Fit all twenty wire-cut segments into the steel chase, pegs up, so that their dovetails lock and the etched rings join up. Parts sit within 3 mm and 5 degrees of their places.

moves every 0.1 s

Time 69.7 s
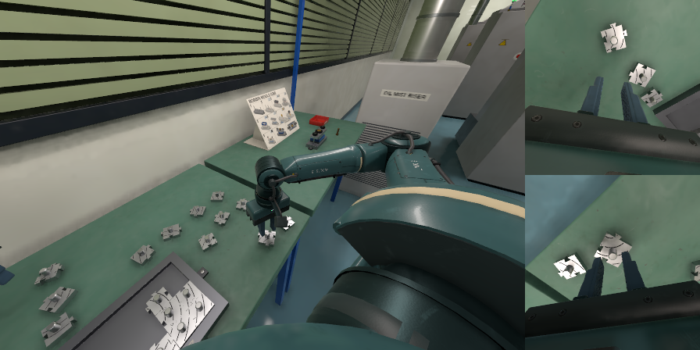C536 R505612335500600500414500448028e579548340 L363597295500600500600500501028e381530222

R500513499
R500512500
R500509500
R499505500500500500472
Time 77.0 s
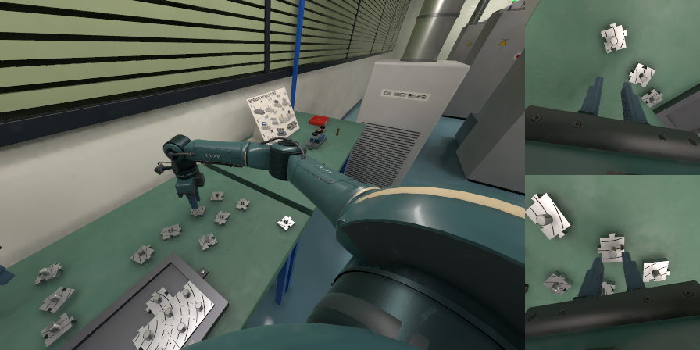C536 R443611362500600500487500599028e516554344 L363598295500600500600500501028e381530222

hold
hold
hold
hold
R500506499
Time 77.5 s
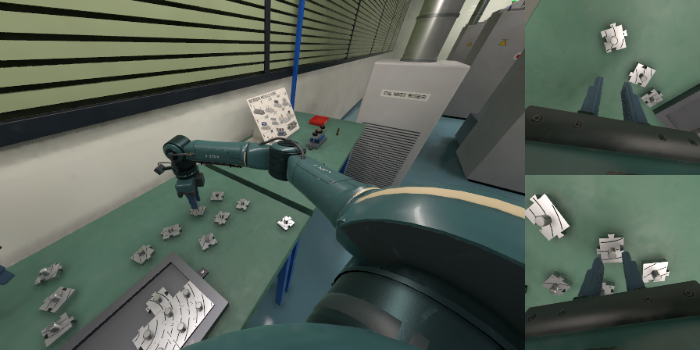C536 R442611362500600500487500599028e516554344 L363598295500600500600500501028e381530222

R499511499
R499513499
R500513500
R500510500
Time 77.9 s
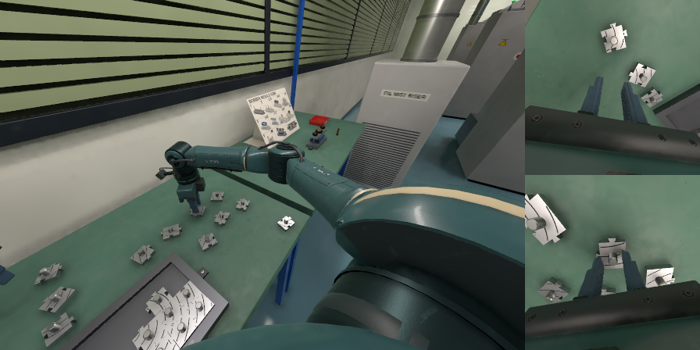C536 R442617362500600500487500599028e515556344 L363598295500600500600500501028e381530222

R500506500500500500472
hold
hold
hold
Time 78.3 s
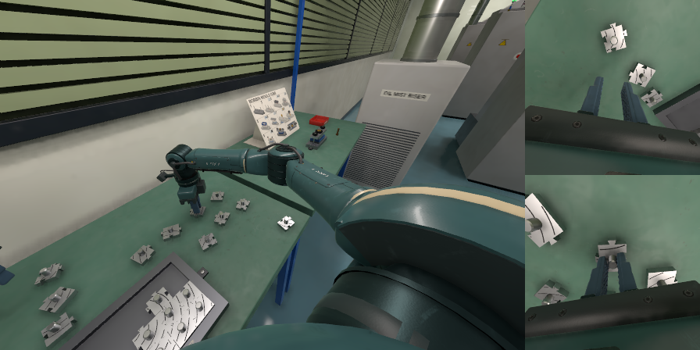C536 R442618361500600500487500599014e515557343 L363598295500600500600500501028e381530222

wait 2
R500499500
R500495500
R500489498500499500500
R500483491500497501500
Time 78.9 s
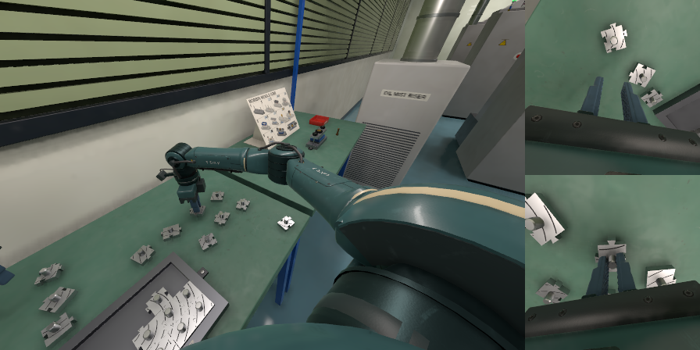C537 R442617361501600500487500599013e515556344 L363598295500600500600500501028e381530222

R501480482500493500500
R503483466500486500500
R505490451500479500500
R506496443500472499500
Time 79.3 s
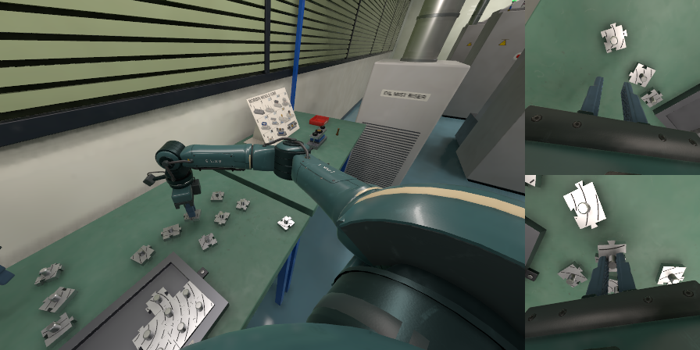C536 R444610347500600501466499594013e519554345 L363598295500600500600500501028e381530222

R506499439499468499500
R506500437499465500500
R506500438500466500500
R506500439500469499500
